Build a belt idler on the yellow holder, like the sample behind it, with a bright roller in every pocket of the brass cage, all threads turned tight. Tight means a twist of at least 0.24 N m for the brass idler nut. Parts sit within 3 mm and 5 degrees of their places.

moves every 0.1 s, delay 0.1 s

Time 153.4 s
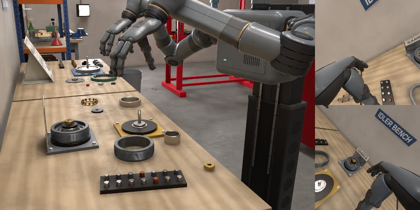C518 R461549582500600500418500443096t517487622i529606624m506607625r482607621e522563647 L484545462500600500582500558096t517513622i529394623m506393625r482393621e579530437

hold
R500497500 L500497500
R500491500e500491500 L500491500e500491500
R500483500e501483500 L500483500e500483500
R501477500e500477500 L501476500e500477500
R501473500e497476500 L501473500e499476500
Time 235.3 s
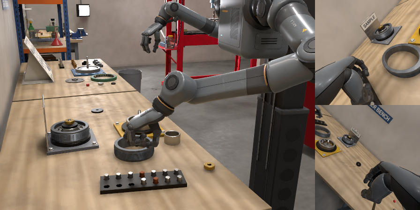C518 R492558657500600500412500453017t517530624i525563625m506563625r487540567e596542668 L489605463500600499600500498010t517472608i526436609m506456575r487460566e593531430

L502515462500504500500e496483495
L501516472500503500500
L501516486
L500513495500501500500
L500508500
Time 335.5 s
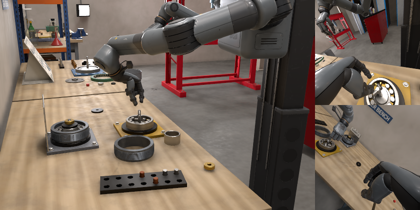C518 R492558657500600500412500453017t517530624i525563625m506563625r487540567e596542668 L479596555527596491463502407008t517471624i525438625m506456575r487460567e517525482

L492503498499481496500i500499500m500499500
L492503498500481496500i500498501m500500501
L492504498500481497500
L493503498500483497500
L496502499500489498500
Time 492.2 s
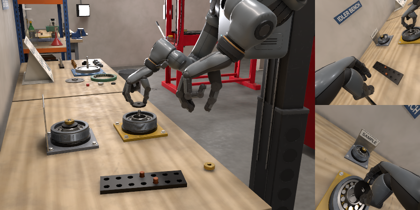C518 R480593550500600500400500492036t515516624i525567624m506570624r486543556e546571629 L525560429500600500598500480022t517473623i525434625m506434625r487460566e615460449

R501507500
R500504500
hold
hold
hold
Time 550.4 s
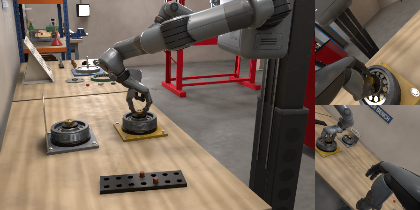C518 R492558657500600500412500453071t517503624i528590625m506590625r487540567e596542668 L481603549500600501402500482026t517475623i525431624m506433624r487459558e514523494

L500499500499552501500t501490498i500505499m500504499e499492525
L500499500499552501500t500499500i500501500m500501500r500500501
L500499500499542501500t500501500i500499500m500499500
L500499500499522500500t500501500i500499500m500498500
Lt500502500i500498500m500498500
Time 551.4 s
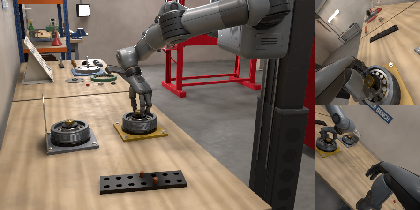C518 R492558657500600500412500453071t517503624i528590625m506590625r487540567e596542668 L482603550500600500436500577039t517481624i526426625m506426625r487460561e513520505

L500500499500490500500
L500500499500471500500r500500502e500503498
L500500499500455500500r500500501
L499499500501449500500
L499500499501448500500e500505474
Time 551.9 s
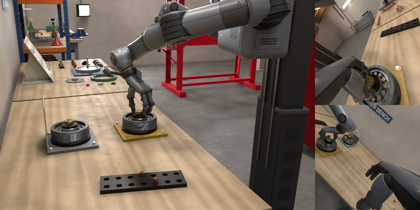C518 R492558657500600500412500453071t517503624i528590625m506590625r487540567e596542668 L482603549500600499412500548040t517482624i526425625m506425625r487460566e514521504

L500500499501448500500
L500499499501449499500
L500499499501449499500e507502455
L500500499500449500500t500494500i499506500m500506500
L500500500500448500500
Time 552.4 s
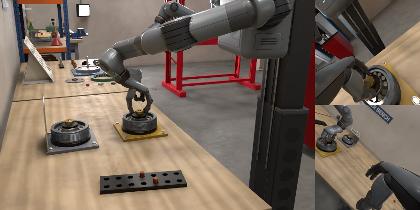C518 R492558657500600500412500453071t517503624i528590625m506590625r487540567e596542668 L481603549500600500410500457040t517482624i526425625m506425625r487460566e515524485

L500500500501447500500i499506500m500506500e517495451
L500500499501448500500t500495500i500501500m500506500
L501500499501458500500t500501500m500506500
L501499500502478500500t500498499i500503499m500502499
Lt501491498i499507499m500504498r500500499
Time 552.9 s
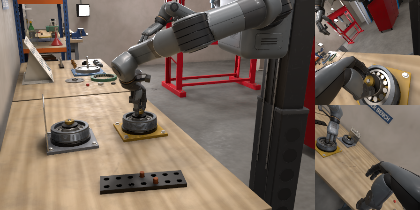C518 R492558657500600500412500453071t517503624i528590625m506590625r487540567e596542668 L481603549500600499479499402029t517476624i526430625m506432626r487460566e523521463

Lt502483496i499510498m500507497r500500497
Lt501486497i499508499m500506498
L500500500499509501500t501486497i499508498r500500497e496498506
L500500500499529501500r500500497
L500500500500545500500r500500497
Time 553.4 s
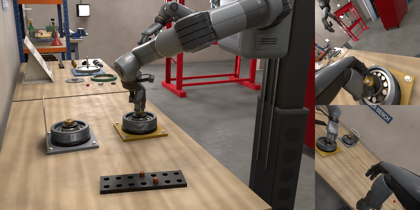C518 R492558657500600500412500453071t517503624i528590625m506590625r487540567e596542668 L481603549500600500479500402026t517475623i525431625m506434625r487460563e523520462

L500500500500552499500t502486497m500506498r500500497e484508543
L500500500500552500500t502484496i499510497m500507497r500500497
L501499500500552500500t502482495m500508497
L501499499500552500500i499511497r500499498e489497550
L501499499499553501500t502481495
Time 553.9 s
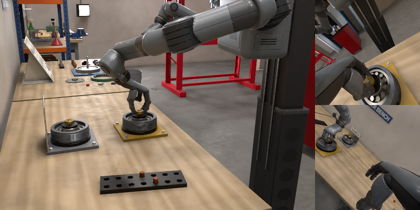C518 R492558657500600500412500453071t517503624i528590625m506590625r487540567e596542668 L481603549500600501411500455026t517475623i525432625m506434624r487460559e516524484

L501499499499552501500r500499499
L501499499499552501500t502483496i499510498m500507497r500499499e497496534
L501499499499552501500t501491498i500505499m500504499
L500499499499551501500t500499500i500501500m500501500r500501500e498491516
L500499499499541500500t500501500i500499500m500499500r500501501
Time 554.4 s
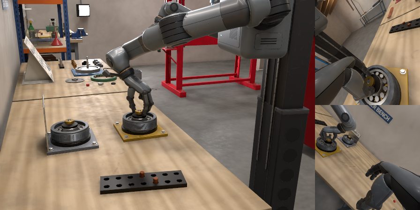C518 R492558657500600500412500453071t517503624i528590625m506590625r487540567e596542668 L482603549500600501408500539026t517475624i525432625m506434624r487458557e514522503

L500499499500522500500t500501500i500498500m500498500
L500500499t500501500i500498500m500498500
Lt500502500i500497500m500497500
Lt500505500i500495500m500493500r500500503
Lr500501505
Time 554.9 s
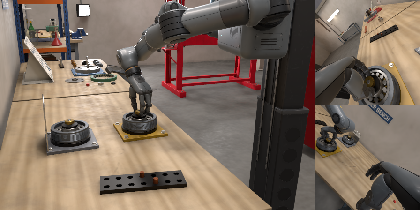C518 R492558657500600500412500453071t517503624i528590625m506590625r487540567e596542668 L482603549500600500436500577032t517479624i526429625m506431625r487459558e513520505

L501500500500500500500t500502500r500501506
Lr500500505
L500500500500492500500r500500504
L499500500500473500500
L499500500500456500500e501506494
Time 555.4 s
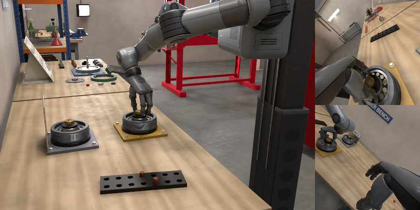C518 R492558657500600500412500453071t517503624i528590625m506590625r487540567e596542668 L482603549500600500433500574041t517482624i526425625m506425625r487460565e513520505

L500500500500450500500
L500500500500448500500
L500500499501448499500e502505467
L500500499501449499500
L500500500500449500500e507501454
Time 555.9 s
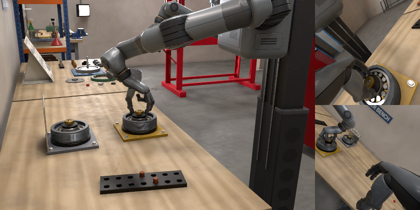C518 R492558657500600500412500453071t517503624i528590625m506590625r487540567e596542668 L482603549500600500400500495041t517482624i526425625m506425625r487460566e514523495

L500500500500449500500t500495500i499505500m500505500
L500499500501449500500t500494500i499506500m500506500e514498450
L500499499501448500500i499506500m500506500
L501500499501448500500t500495500i499506500m500506500e518489454
L501501500501456501500t500495500i500501500m500506500
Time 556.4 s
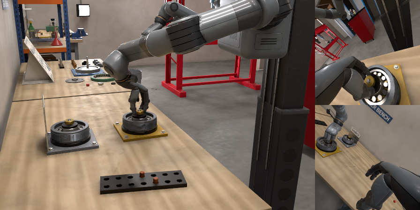C518 R492558657500600500412500453071t517503624i528590625m506590625r487540567e596542668 L481603549500600499447499415030t517477624i526429625m506430625r487460566e520523470

L500500500501476501500t500498499i500503499m500502499
L500500500501493500500t501491498i499506498m500504498r500500499
Lt502484496i499510498m500507497r500500497
Lt503481495i499510498m500509497
L500499500500508501500m500508497r500500497
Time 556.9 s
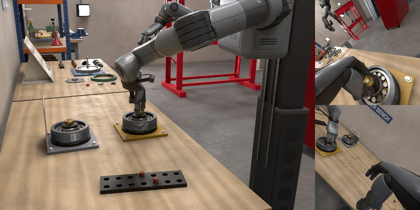C518 R492558657500600500412500453071t517503624i528590625m506590625r487540567e596542668 L481604549501600500484500401027t516476624i525431625m506432625r487460566e523520462

L500500500500527501500t503481495i499511497m500509497r500500497
L500500501500544500500r500500497
L500499501500551500500t502482495r500500497e483507543
L501499500500552500500
L501499500500552500500r500499497
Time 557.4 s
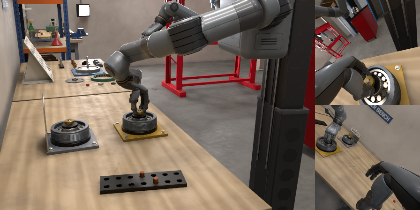C518 R492558657500600500412500453071t517503624i528590625m506590625r487540567e596542668 L481604549500600500435500424026t517475624i525432625m506433625r487460560e519524473

L501499500499552500500e489497550
L501499500499552501500
L501499500499552501500r500499499
L501499499499552501500e497494534
L501499499499552501500t501488497i499507498m500505498
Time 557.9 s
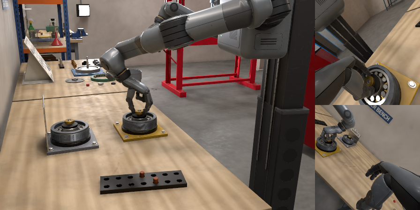C518 R492558657500600500412500453071t517503624i528590625m506590625r487540567e596542668 L482604549500600501400500509026t517475624i525432625m506434625r487459557e514524497

L501499499499551501500t500498500i500501500m500501500r500501500
L500499499499544500500t500501500i500499500m500499500e499491509
L500499499499524500500t500501500i500498500m500498500
Lt500501500i500498500m500497500
Lt500501500i500497500m500497500
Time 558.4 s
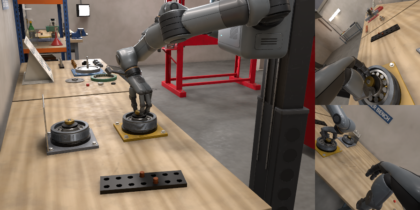C518 R492558657500600500412500453071t517503624i528590625m506590625r487540567e596542668 L482603549501600500436500577030t517478624i526431625m506432625r487459557e513520505

Lt500505500i501494500m500493500r500500503
Li500496500r500501505
Lt500503500r500501506
L500500500500495500500r500500506
L500500500500477500500t500499500
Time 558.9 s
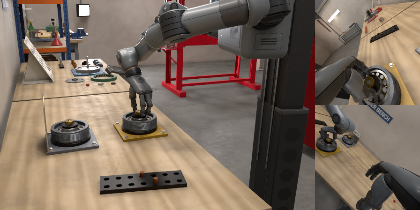C518 R492558657500600500412500453071t517503624i528590625m506590625r487540567e596542668 L482603549500600500436500577041t517482624i526425625m506425625r487460562e513520505

L500500500500459500500
L499500499500450500500r500500501e501506485
L499500499501449500500r500500501
L500500499501448500500
L500500500501448500500e503503461
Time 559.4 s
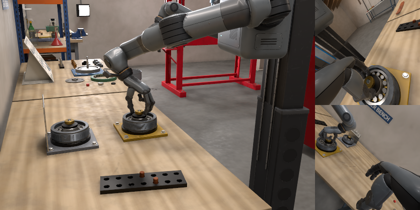C518 R492558657500600500412500453071t517503624i528590625m506590625r487540567e596542668 L482603549500600500402500518040t517482624i526425625m506425625r487460566e514523499

L500500500500449500500
L500500500500449500500t500496500i500504500m500504500
L500500499501449500500t500494500i499506500m500506500e513499450
L500499499501448500500
L501500499501448500500t500495500i499506500m500506500e517490454
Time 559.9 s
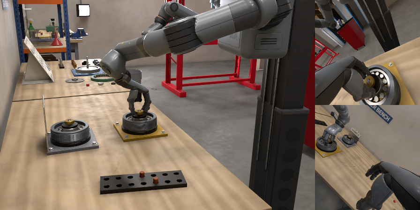C518 R492558657500600500412500453071t517503624i528590625m506590625r487540567e596542668 L481604549500600499428499430034t517479624i526428625m506428625r487460566e518524476

L500500500501453500500t500498500i500501500m500506500
L501500500502472500500t500500499m500503500
L500500500t500492498i500506498m500503498r500500499
Lt501485497i499509498m500506497r500500497
L500500500500500501500
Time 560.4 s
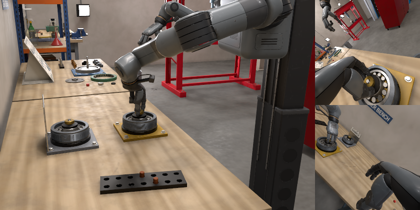C518 R492558657500600500412500453071t517503624i528590625m506590625r487540567e596542668 L482604549501600500484500401028t517476624i526431625m506432625r487460566e523520461

Lr500500497
Lt502485496i499508498m500506498r500500497
L500500500500505500500t502487497r500500497
L500500500500524500500r500500497
L500500501500544500500r500500497
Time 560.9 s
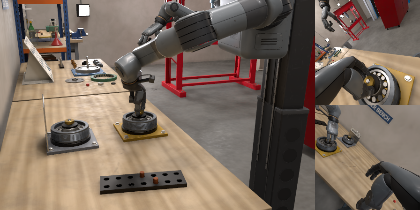C518 R492558657500600500412500453071t517503624i528590625m506590625r487540567e596542668 L481604549500600500484500401026t517475624i525431625m506433625r487460562e523520462

L500499501500553500500t501487497e482508545
L501499500500555500500t501485496i499509498m500507497r500499498
L501499500500555500500t501483495i499510497m500508497e484499553
L501499500499555500500t501487497i499508498m500506498
L501499500499555501500t500496500i500502500m500502500r500501500
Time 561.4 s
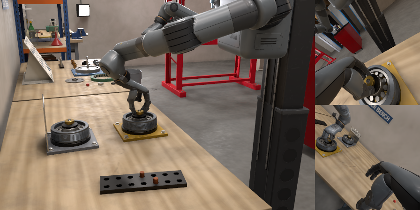C518 R492558657500600500412500453071t517503624i528590625m506590625r487540567e596542668 L481604549500600501411500454026t517475624i525431625m506433624r487459558e516524483

L501499500499549501500t500501500i500499500m500499500r500501501e495495540
L501499500499530500500t500501500i500498500m500498500
Lt500501500i500498500m500497500
Lt500501500i500497500m500497500
Lt500505500i501495500m500494500r500500502
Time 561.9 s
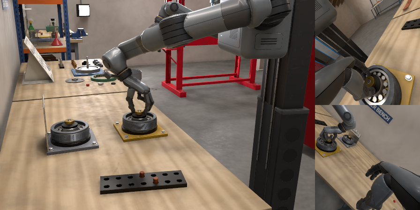C518 R492558657500600500412500453071t517503624i528590625m506590625r487540567e596542668 L482603549501600501402501519031t517478624i526429625m506431625r487460559e514523500

Lr500500505
Lr500500506
L500499500500498500500t500501500r500500505
L500500500500479500500r500500503
L500500499500457500500r500500502
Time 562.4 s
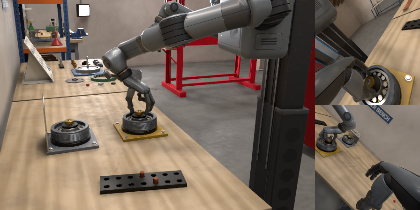C518 R492558657500600500412500453071t517503624i528590625m506590625r487540567e596542668 L482603549500600500402500518041t517482624i526425625m506425625r487460565e514523500

L500500498500446500500e505502454
L500499498500443500500
L500499499500443500500
L500500500501443500500e517496447
L500500500501444500500
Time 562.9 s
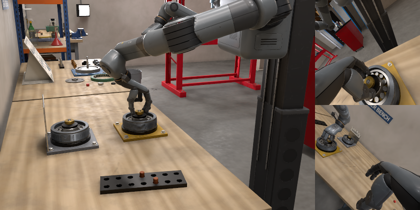C518 R492558657500600500412500453071t517503624i528590625m506590625r487540567e596542668 L482604549500600499426499433041t517482624i526425625m506425625r487460566e517524477

L500500499501447500500e515481461
L501499500502464500500
L501499501502485500500
hold
hold
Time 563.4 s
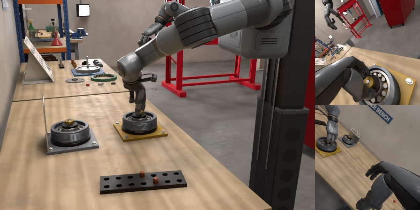C518 R492558657500600500412500453071t517503624i528590625m506590625r487540567e596542668 L482603549500600500491500400041t517482624i526424625m506425625r487460566e523518461

L501500500
L502499500
hold
hold
hold
